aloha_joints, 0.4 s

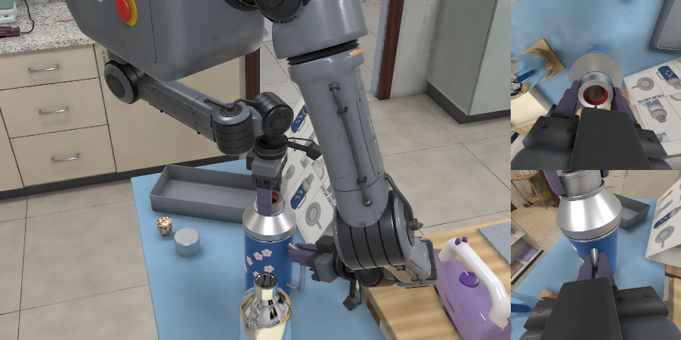R joints -3 28 -31 62 -66 15 -31, 202 -109 168, -9 90 -42, 100 9 0, 13. L joints 5 10 -82 101 68 -97 134, 194 -26 268, 0 0 -100, 86 51 0, 57. Torso joints 781. Base. Camera -444 -719 1030, 53 61 -59, 75 -66 -1
[0.091, 0.168, -1.424, 1.766, 1.195, -1.693, 2.344, 0.61, -0.060, 0.485, -0.549, 1.079, -1.153, 0.266, -0.540, 0.14, 0.781, 0.000, 0.000, 0.000]

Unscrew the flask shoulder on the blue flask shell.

[0.109, 0.162, -1.447, 1.758, 1.257, -1.707, 2.757, 0.72, -0.061, 0.485, -0.548, 1.080, -1.152, 0.266, -0.538, 0.00, 0.781, 0.000, 0.000, 0.000]
